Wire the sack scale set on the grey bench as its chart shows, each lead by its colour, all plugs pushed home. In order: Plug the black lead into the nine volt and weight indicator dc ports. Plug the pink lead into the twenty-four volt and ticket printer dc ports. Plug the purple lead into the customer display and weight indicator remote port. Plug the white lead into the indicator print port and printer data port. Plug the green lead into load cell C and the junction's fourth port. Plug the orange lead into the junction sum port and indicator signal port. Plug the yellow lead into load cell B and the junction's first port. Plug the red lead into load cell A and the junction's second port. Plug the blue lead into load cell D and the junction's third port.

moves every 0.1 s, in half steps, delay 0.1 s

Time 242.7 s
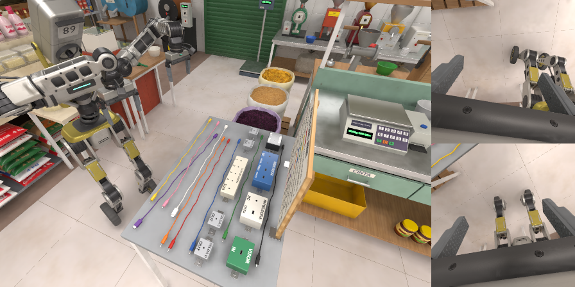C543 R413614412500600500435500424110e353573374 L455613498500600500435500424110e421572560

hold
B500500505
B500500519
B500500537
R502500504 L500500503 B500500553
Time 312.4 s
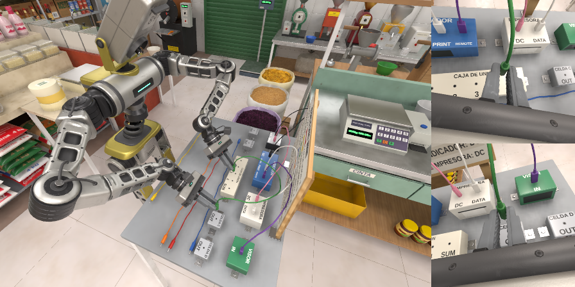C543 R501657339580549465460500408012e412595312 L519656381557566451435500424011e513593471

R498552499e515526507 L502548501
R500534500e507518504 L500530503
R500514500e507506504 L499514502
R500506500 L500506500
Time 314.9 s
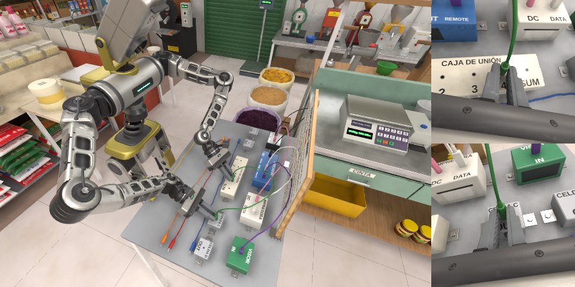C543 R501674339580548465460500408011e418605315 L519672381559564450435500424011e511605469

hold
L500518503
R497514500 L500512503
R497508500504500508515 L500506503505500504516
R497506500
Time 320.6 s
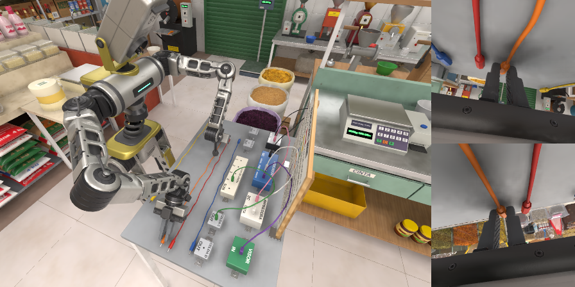C543 R455681322474570433593500464011e430597319 L513681457527569567407500538011e513595473

R508432506501540496500 L504432495497468497500
R511422515501548490500 L502422494492460494500
R513420522499552486500 L502422494488454490500
R518424528500552482500e500464500 L501424493486450486500e499454536
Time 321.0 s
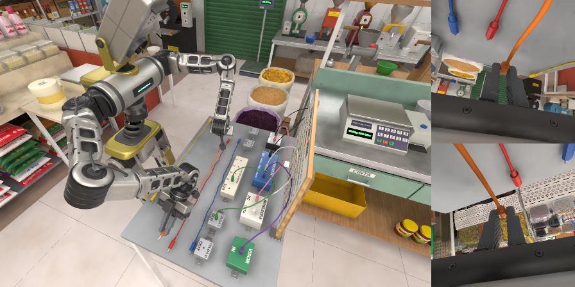C543 R457665325459572445577495436011e428590318 L513665456511572568401505511011e514586480

R520428532500552479500e503450505 L502428491484448484500e497456534
R521430537499550476500e500448506 L503430490484448484500e495458537
R521430537499550476500e495444506 L503430490483450483500
R523434535500548472500e489450504 L509432486480452480500
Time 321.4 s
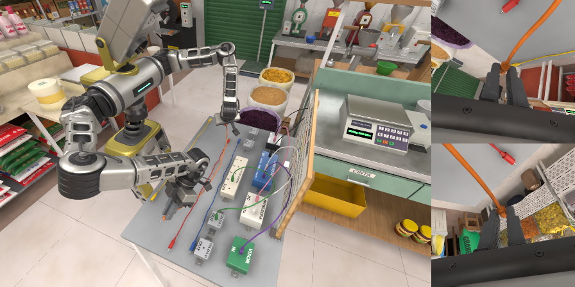C543 R461652331453578459550486415011e429582319 L514652454497579562404514477011e513579486

R526438535500544469500 L518438481478456479500
R528448535503536463500 L536448473474464475500
R531456531502530457500 L551456467469472469500
R535460530500524450500 L565458463466476463500
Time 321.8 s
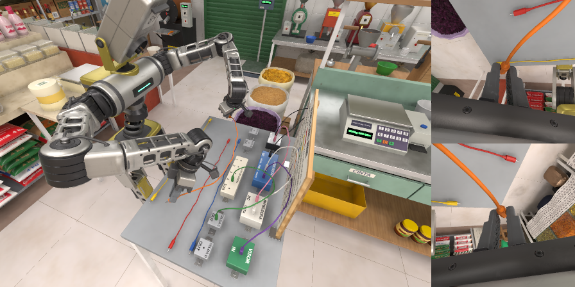C543 R467637339466590475513478403012e423573318 L519637449494590542422522442011e511570496

R538460529500520448500 L572460461464478462500
R538462529498520446500 L576462460463480461500e489482525
R538462529498520446500 L576462457463482461500e489484522
R538462529500518448500 L573462457464482462500e493492518
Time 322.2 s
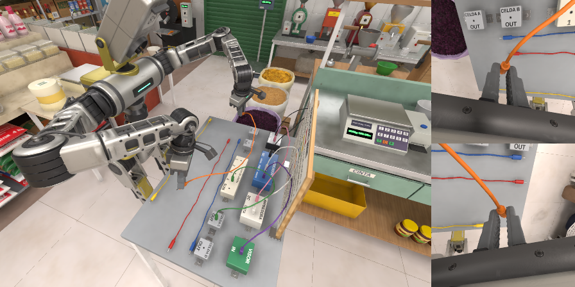C543 R474630345494597477491476403012e418571317 L533629442513597520437524426011e509567500

R542468531501516449500 L572466456463484463500e497498513
R556486537502510452500 L566486446464488465500e502506504
R569508545502504454500 L559508437467492467500e508516491
R583532554504496459500 L549534424469498471500e514528478
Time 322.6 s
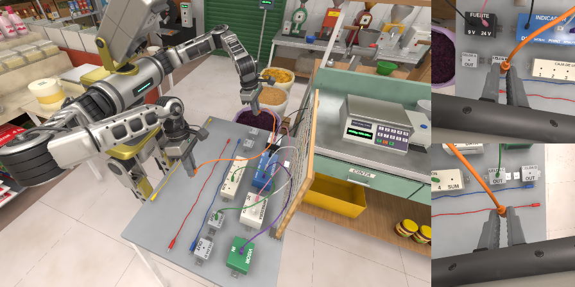C543 R484623352528593475472483406012e415569317 L548623432538593497452516414011e508567503

R593550560507488461500 L543552416469504474500e517536467
R596560563505486463500 L535562415471506475500
R590566558504486467500 L532566419474506478500
R571572547504488474500 L523570436480506483500
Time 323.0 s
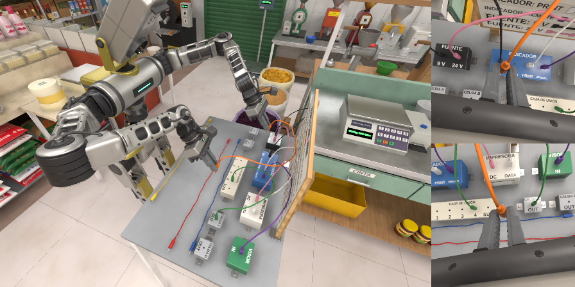C543 R503632364555581480473495404011e428575320 L557632414554581477454506411011e512574496

R548578533503490481500 L515574455485506487500
R525584516502494488500 L505578475e507546480
R509588505 L501580490e504542483
R501584498498500499500 L498574496e503538484
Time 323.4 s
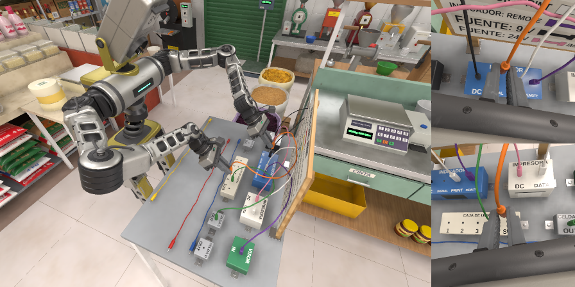C543 R515651371568572486480501402011e438590324 L561649404561572466452500412011e514587489

R500574500 L499566502e503538490
R500554500 L499548502498500499500e502526494
R500534500e505516504 L500530500e500518494
R498516499e500506500 L498514499
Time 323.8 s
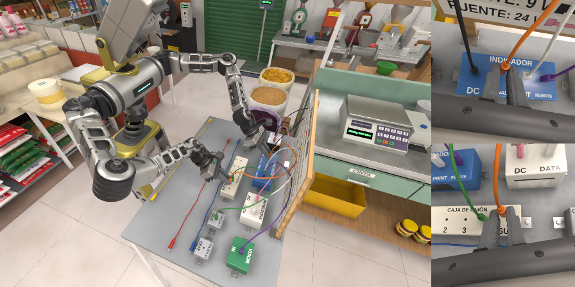C543 R515665372568572486480500402011e439597325 L561661404561572466452499412011e514593487

hold
hold
hold
hold
R498504499 L500504503
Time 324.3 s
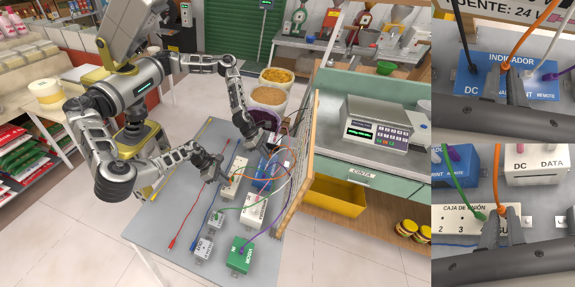C543 R515666371568572486480500402011e439598325 L561662404561572466452499412011e514593487

R498508499500500503500 L500508503
R498510499 L500510503
R499510502 L500510500
R499512502 L500512500
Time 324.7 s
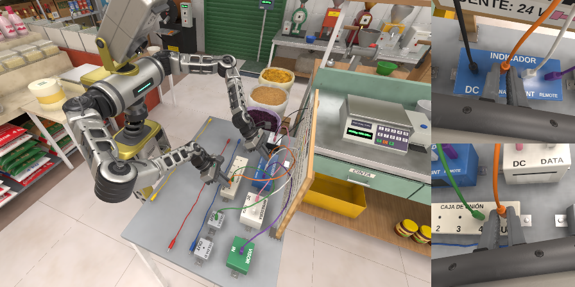C543 R515668371567573486480500402011e439598325 L561664404561572466452499412011e514594487

R500512500 L500512500
R500514500 L500512500
R500516500 L500514500
L502514501
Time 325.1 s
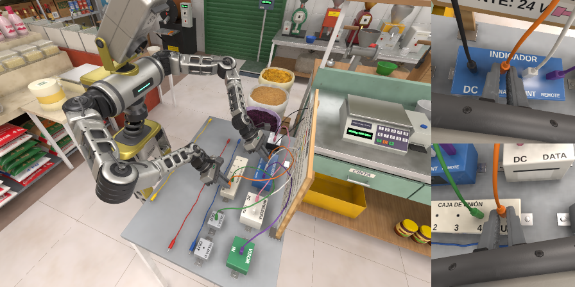C543 R515670372568572486480500402011e440600326 L561666404561571465451499413011e514595486

hold
hold
hold
R500512500 L500512503
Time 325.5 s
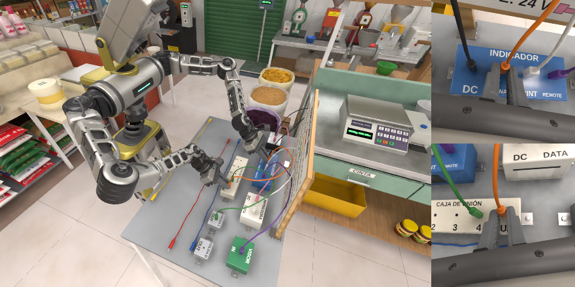C543 R515671372567573486480500402011e440601326 L561667404561571466452499413011e514596486

R498518499 L500520503
R498524499 L500528503
R498530499502500504500 L500532503
L500532503
